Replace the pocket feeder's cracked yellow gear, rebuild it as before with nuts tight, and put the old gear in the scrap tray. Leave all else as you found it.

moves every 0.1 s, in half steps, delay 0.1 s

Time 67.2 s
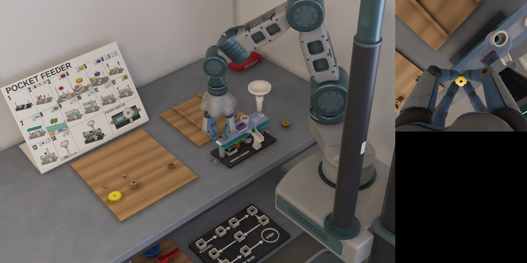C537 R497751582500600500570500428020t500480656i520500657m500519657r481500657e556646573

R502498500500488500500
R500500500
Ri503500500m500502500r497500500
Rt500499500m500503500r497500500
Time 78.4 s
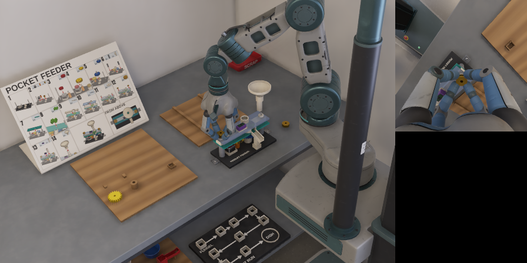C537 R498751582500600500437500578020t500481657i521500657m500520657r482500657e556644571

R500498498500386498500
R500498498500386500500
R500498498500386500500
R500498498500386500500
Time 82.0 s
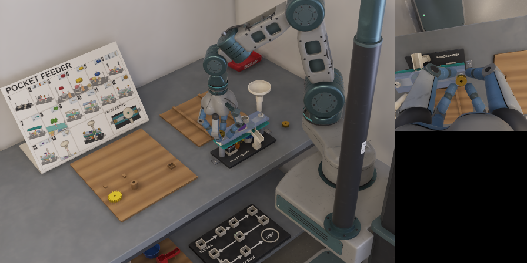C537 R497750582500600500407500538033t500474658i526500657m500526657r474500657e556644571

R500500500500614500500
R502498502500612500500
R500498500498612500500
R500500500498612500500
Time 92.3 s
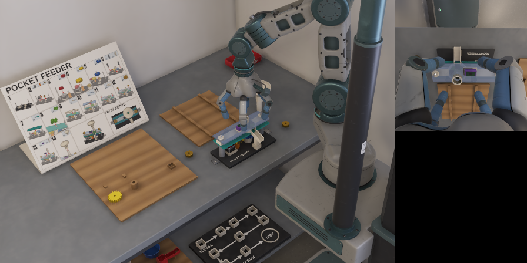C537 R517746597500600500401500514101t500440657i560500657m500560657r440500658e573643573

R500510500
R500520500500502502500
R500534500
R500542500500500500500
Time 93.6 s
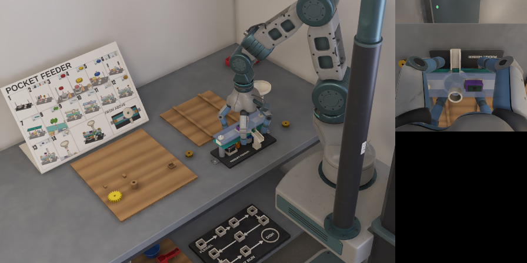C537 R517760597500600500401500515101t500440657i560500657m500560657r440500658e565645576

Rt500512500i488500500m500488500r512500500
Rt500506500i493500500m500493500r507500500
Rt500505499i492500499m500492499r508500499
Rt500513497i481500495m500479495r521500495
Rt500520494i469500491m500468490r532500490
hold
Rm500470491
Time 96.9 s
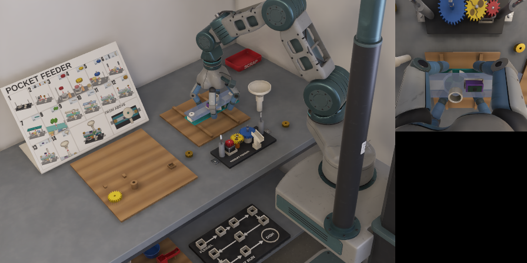C537 R494757625501600499401501515078t500452656i548500657m500549657r451500657e545654590

R500534502
R500524500
R502512498
hold
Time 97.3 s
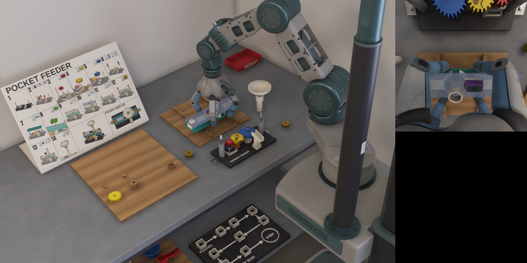C537 R494765626500600500401500515078t500452656i548500657m500549657r451500657e542656592

R500498500
hold
hold
R500508500
R500516500500502502500t500518496m499470491
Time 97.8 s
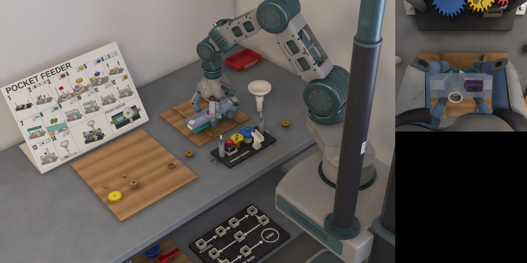C537 R494765626500600500401500515078t500452656i548500657m500549657r451500657e542657592

R500520500m499470491
R500516500m499470491
R500514500m499470491
R500510500m499470491
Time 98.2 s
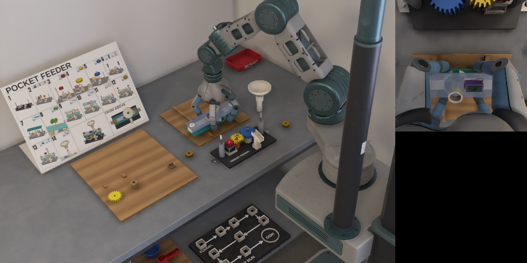C537 R494769626499600500401499515078t500452656i548500657m500549657r451500657e540658593

R502508500m499470491
R502506500m498470491
Rm498470491
R500500500m498470491
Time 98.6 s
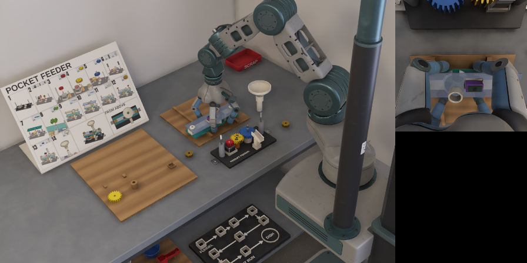C537 R494771626499600500401499515078t500452656i548500657m500549657r451500657e540659594

Rm498470491
Rm498470491
Rm498470491
R500500500t500509499i485500497m499485497r515500497
Rt500501500i501500500m500499500r499500500
Rt500498500i502500500m500502500r498500500
Rt500496500i504500500m500504500r496500500
Rt500492500i507500500m500507500r493500500
Rt500492500i508500500m500508500r492500500
Rm500506500r495500500
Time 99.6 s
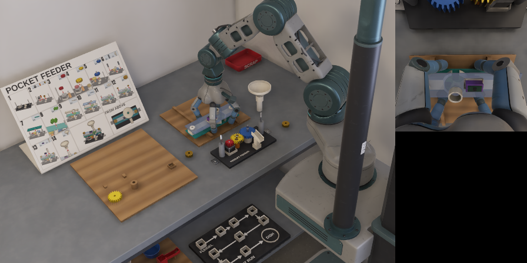C537 R494771626499600500401499515088t500447657i553500657m500554657r446500657e539659594

Rt500498500i502500500m500502500r498500500
R500492500
R500476500
R500458500
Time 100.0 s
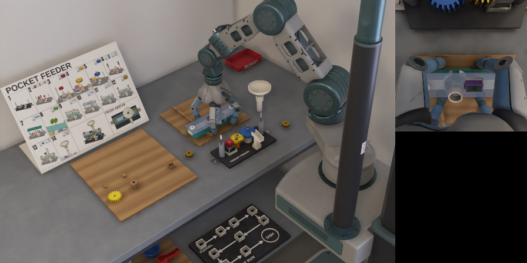C537 R494770626499600500401499515098t500441657i558500657m500559657r442500657e540659594

R500442500
R500440500500500498500
R500448500
R500466500
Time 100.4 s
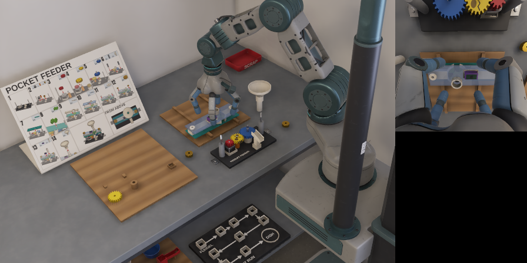C537 R494760626499600500401499515098t500441657i558500657m500559657r442500657e544655591

R500484500
hold
hold
Rt500500501i501500500
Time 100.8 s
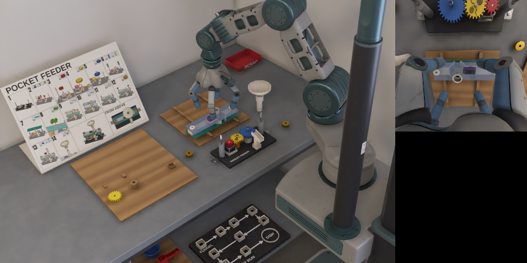C537 R494755626500600500401500516098t500441657i558500657m500559657r442500657e545653590

Rt500495502i511500502m500505502r490500501
Rt500484503i531500499m500516503r469500499
Rt500475502i552500489m500527502r452500492
Rt500476499i548500485m500529498r447500481
Rt500481497i535500483m500520497r464500483
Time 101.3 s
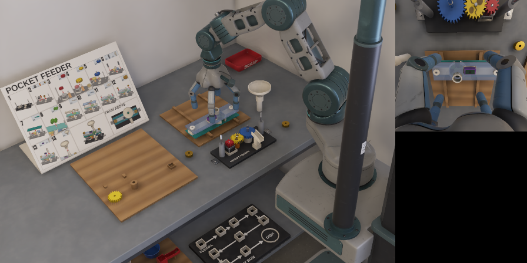C537 R494755626500600500401500515129t500425660i586500657m500573660r415500657e545653590

Ri519500488r480500487
Rt500495499i510500492r491500494
hold
R500498500r498500498
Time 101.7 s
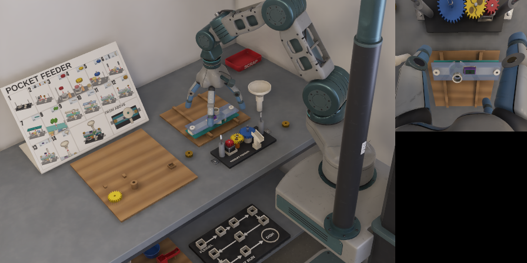C537 R494755626500600500401500515160t500407657i622500640m500593658r378500640e545653590

R500486500
R502470498t500506500m500494500
R505452487500506500500t500512500m500488500
R515446471500514500500t500512500m500488500
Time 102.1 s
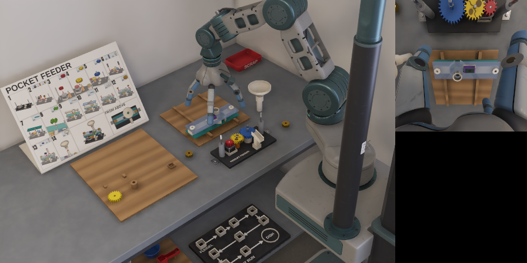C537 R494752626500600500401500515160t500408658i624500638m500592658r376500638e546652589

R527460444500524500500t500511500m500489500
R539482421500530500500t500511500m500489500e557474458
R545494407498534500500t500511500m500489500
R548500405498536500500t500511500m500489500
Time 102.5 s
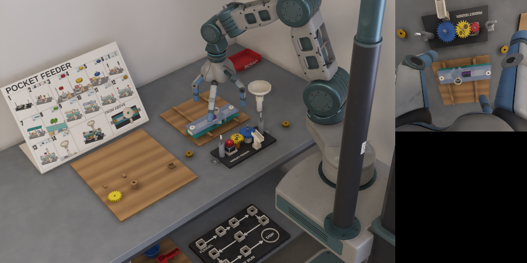C537 R499744615499600501405499531134t500424658i624500638m500577658r376500638e555647581

R545504407498534498500t500511500m500489500
R539512419498528498500t500511500m500489500
R526534446498520498500t500511500m500489500
R515556471498512498500t500511500m500489500
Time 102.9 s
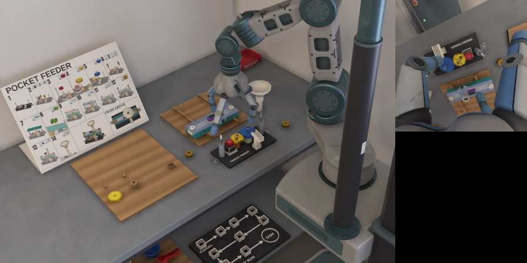C537 R508745596499600501415499553107t500438658i624500638m500564658r376500638e567643572

R506560489498506498500t500512500m500488500
R502548498t500512500m500488500
R502526500t500513500m500488500
Rt500506500m500488500
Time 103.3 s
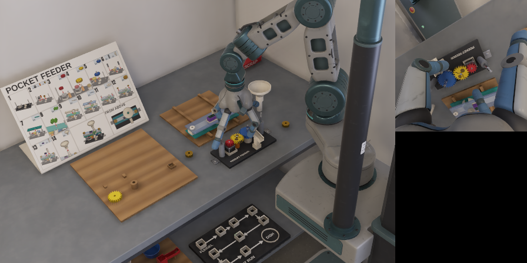C537 R510756592500600500419500558079t500453658i624500638m500550658r376500638e562644574

Rt500505500m500494500
Rt500502499m500498499
Rt500506498i499500501m500493498r501500501
R500504500t500501500i500500499m500498500r501500500
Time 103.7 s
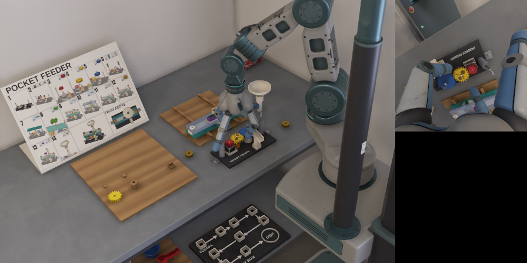C537 R510757592500600500419500558061t500461658i624500638m500541658r376500638e561644574

R498514502i500500499r500500499
R498522502t500498501i501500499r499500499
R498522502
R502520500
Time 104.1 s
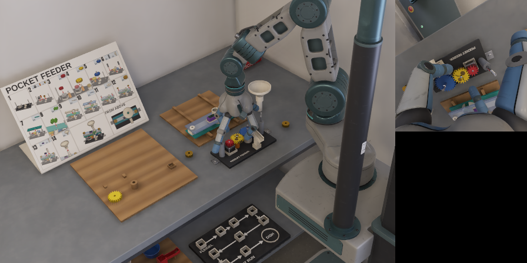C537 R510759592500600500419500558057t500462658i623500638m500538657r377500638e559645575

R500518500
R500512500
hold
hold
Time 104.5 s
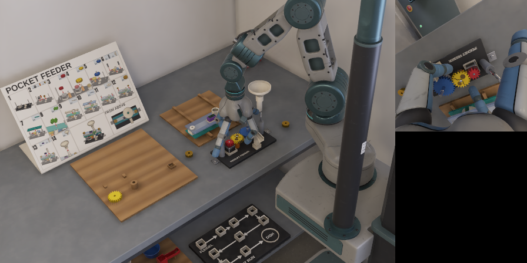C537 R510763592500600500419500558058t500462658i624500638m500539658r375500638e556645575

Rt500506500m500493500
Rt500502499m500497499r501500501
Rt500505499i497500503m500492498r504500503
Rt500505500i499500500m500495500r501500500
Rt500504501r499500499
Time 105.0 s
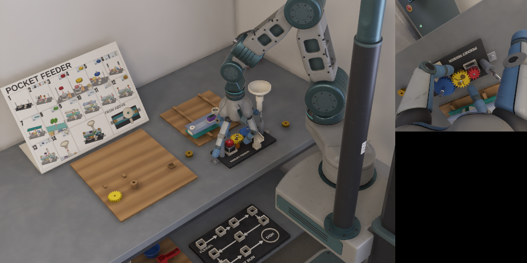C537 R510763592500600500419500558050t500465657i624500638m500534657r377500639e556645575

Rt500504501i501500499m500497501
Rt500504500m500496500
Rt500504499m500495499r501500501
Rt500506497i495500504m500491496r505500505
Ri493500506m500491496r507500506
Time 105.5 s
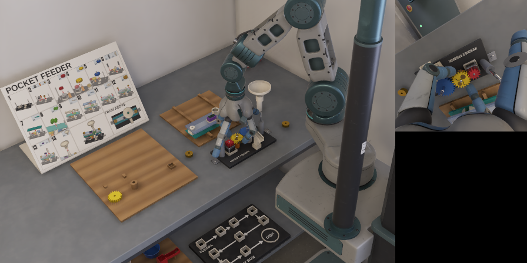C537 R510763592500600500419500558039t500471658i624500638m500529658r376500638e556645575

Rt500507497m500490496r507500506
Rt500507498i493500505r507500505
Ri493500505r507500505
R500500500i493500505r507500505
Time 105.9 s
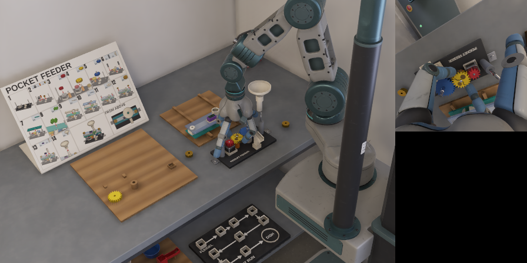C537 R510763592500600500419500558038t500472657i617500644m500528657r383500644e556645575

Ri493500505r507500505
Ri493500505r507500505
R500492500i493500504r507500504
R500474500i493500504r507500504
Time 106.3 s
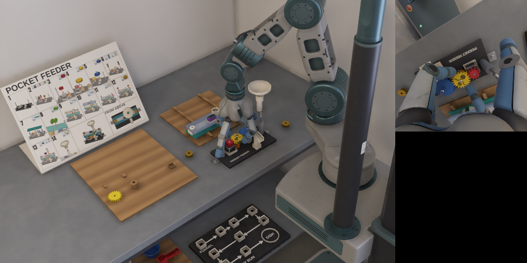C537 R510763592500600500419500558038t500472657i608500650m500528657r392500650e556645575

R500460500i493500504
R500454500i493500504r505500502
R500452500
R500452500t500506498r504500502
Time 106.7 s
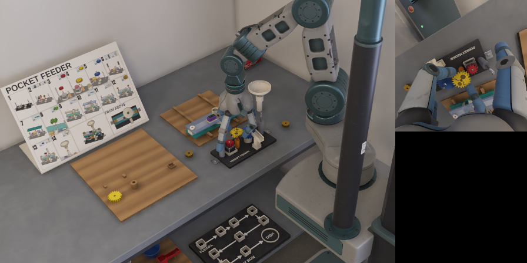C537 R510757592500600500419500558037t500472657i601500654m500528657r398500654e562644573

R497454495500502500500
R491456484500506500500
R478466464500512500500
R466484440500518498500
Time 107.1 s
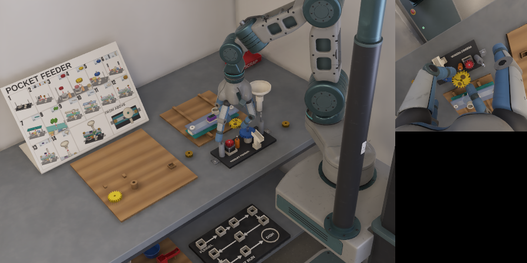C537 R509746591499600500420499560038t500472657i598500656m500528657r402500656e568643571

R456498421500522498500
R450502412500526500500
R449508410500530500500
R450520414498530500500
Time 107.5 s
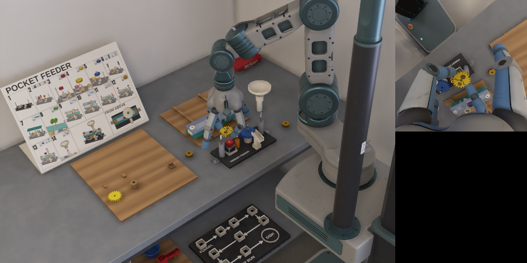C537 R501744575500600501430500572037t500472657i597500656m500528657r403500656e563643567

R456540423498530500500
R465564436498530502500
R475582456500526502500
R487590476500522500500
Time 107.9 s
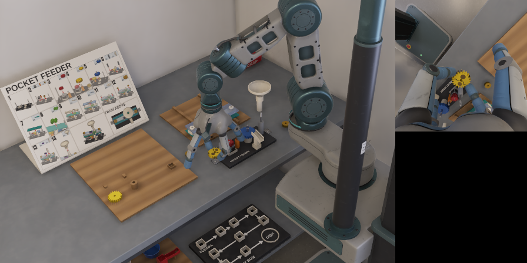C537 R492750561500600500446500584037t500472657i597500656m500528657r403500656e548644562

R496582491498514500500e438522494
R500564498498506502500e455522501
R500544502
R500528502
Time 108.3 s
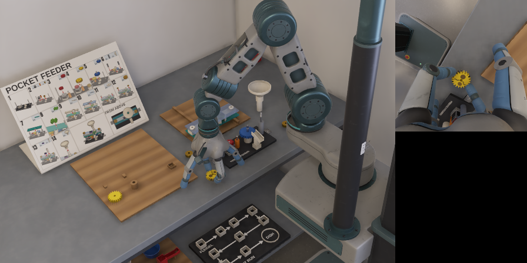C537 R489769555501600500458500591037t500472657i597500656m500528657r403500656e534648560

R502514502
hold
R500500502
hold
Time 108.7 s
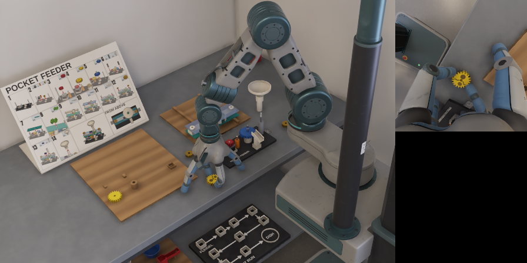C537 R489773556500600500458500591037t500472657i597500656m500528657r403500656e531649560

hold
Rt500505499m500493498
Rt500502499m500498499
Rt500499500m500501500
Rt500496500m500503500
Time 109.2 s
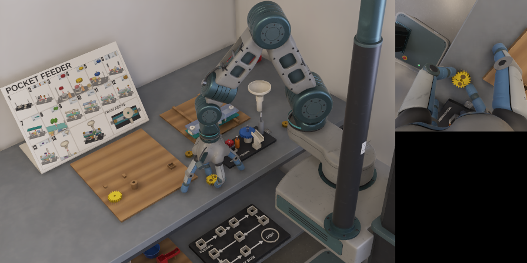C537 R489773556500600500458500591038t500472658i597500656m500529657r403500656e531649560

Rt500494500m500504500
Rt500492500i513500493m500507500r487500493
Rt500493500i518500489m500505500r482500489
Rt500497500i518500488r482500488
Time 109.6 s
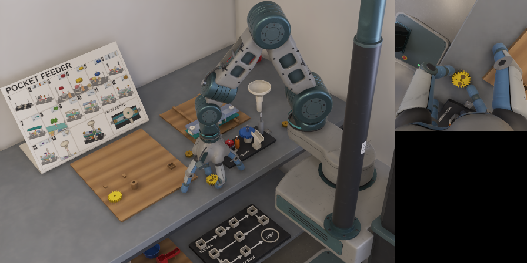C537 R489773556500600500458500591046t500467657i598500656m500532657r402500656e531649560

Ri515500489r487500490
Rt500501500i510500492r490500492
Ri507500494
Rr495500496
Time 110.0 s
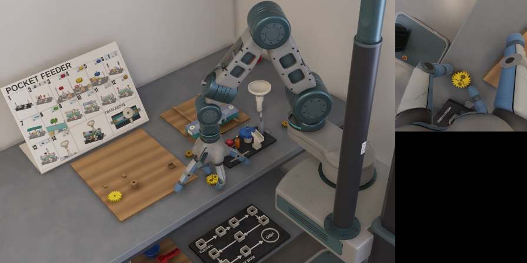C537 R489773556500600500458500591055t500463657i620500641m500536657r381500642e531649560

hold
hold
R502490500
R502478500
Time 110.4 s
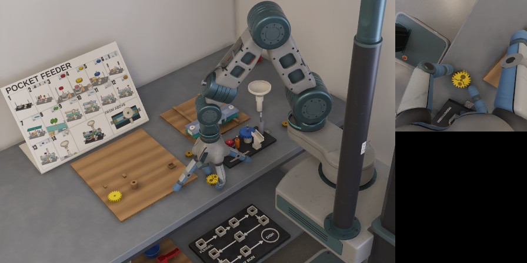C537 R489773556500600500458500591054t500463657i623500639m500536657r376500638e531649560

R500468500
R496464501
R483460497500496500500
R464462493500492500500
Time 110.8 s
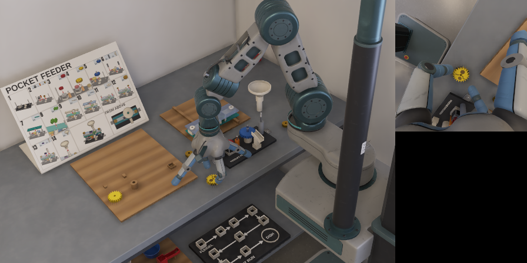C537 R489766556500600500458500591054t500463657i623500639m500536657r376500638e536647560

R432476487500488500500
R407492484500486500500
R394500480500482500500
R390502481500480500500
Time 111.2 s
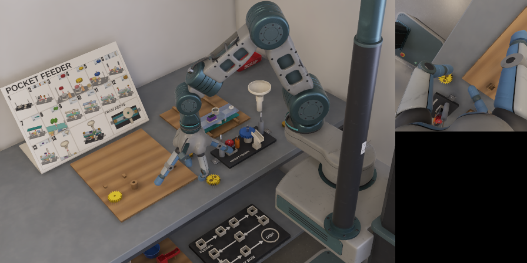C537 R473762553500600500449500586054t500463657i623500639m500536657r376500638e530649559

R388500482500478500500
R388500480500476502500
R390500479500476502500
R390500479500478502500
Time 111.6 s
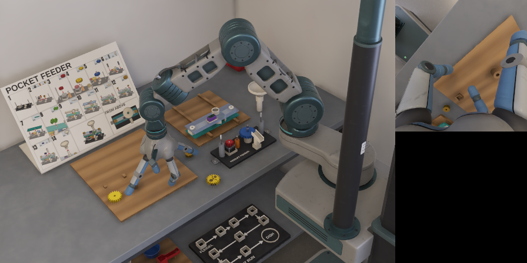C537 R450762549501600500436501576054t500463657i624500639m500536657r376500638e512657554

R388502480500480502500
R388502482500480502500
R396500482500482502500
R409504483501484504500
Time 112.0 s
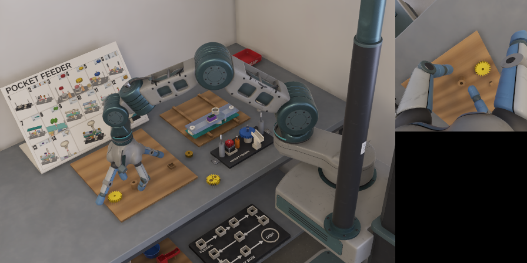C537 R426762545501600500425501566054t500463657i624500639m500536657r376500638e495670549

R436516488501490504500
R464524495501494504500
R485516499
R496506501500500502500
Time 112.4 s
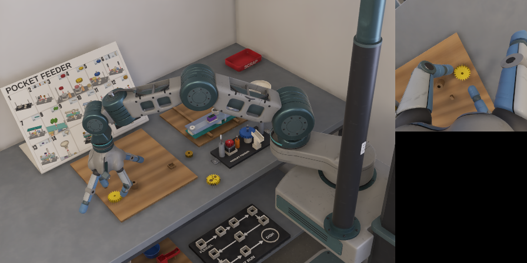C537 R415765543500600500420500560054t500463657i624500639m500536657r376500638e485682545

R500500498
hold
hold
hold
R502506498500496500500
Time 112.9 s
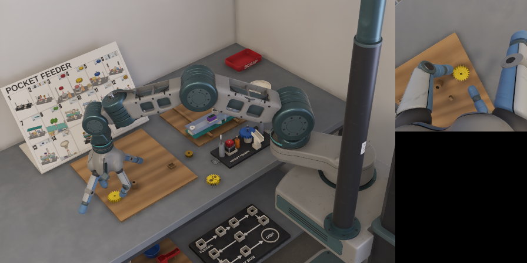C537 R414766543500600500420500560054t500463657i624500639m500536657r376500638e484682544

R501514494500494500500
R501522496
R500524498500498500500
R500520500
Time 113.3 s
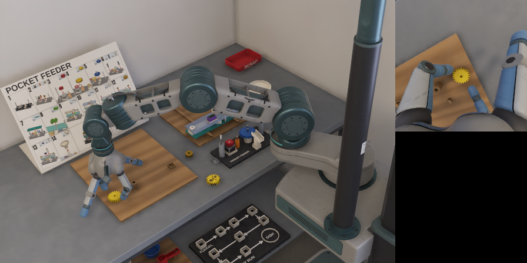C537 R414768542500600500419500558054t500463657i624500639m500536657r376500638e484683544

R500514500
hold
R500504500
Rt500505500m500495500
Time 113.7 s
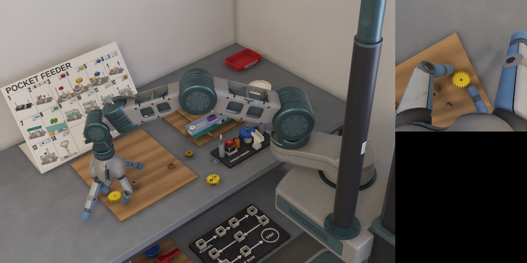C537 R414771542500600500418500558054t500463657i624500639m500536657r376500638e483685544

hold
hold
Rt500505500m500495500
Rm500495500
